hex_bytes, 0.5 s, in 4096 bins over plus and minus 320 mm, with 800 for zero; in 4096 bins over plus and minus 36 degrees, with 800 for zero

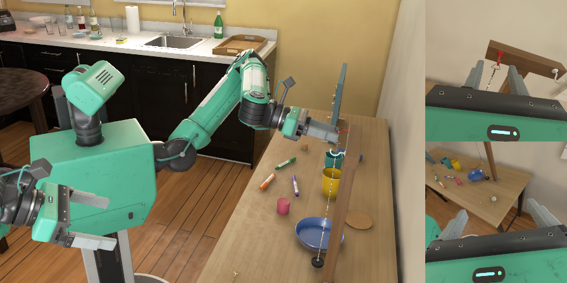R -202 465 557, 82 49 30, 33 2 -94, 110. L 298 427 843, 93 19 -32, -30 -12 -95, 45. Camera 884, 0 47 88, 100 0 0

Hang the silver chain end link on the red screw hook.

8008008008008008000007C87E47097DF78584296F
